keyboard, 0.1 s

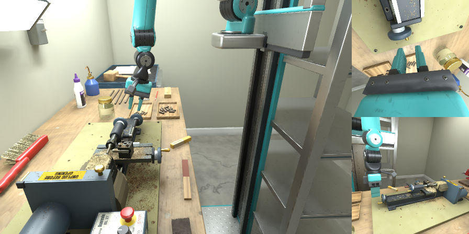R -164 304 787, -25 97 -3, -96 -25 -7, 24. Camera 385, 0 41 91, 100 0 0

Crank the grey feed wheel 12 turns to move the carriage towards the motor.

> a2 f7 s1 l4
